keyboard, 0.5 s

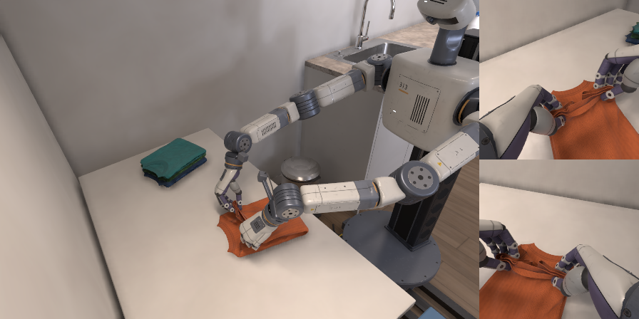R -67 731 713, 36 88 -31, -90 24 -36, 1, tips 16 38 124, 21 54 125, 4 54 125, -13 49 122, -28 51 110. L -12 734 613, 4 88 48, 90 -24 36, 0, tips 15 -42 123, 20 -57 125, 4 -57 125, -13 -53 121, -28 -55 110. Base. Camera 1567, -5 59 80, 100 8 0

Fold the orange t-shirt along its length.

R> a4 f1 s2 j2 x1 L> a5 f1 s1 k1 j2 x1
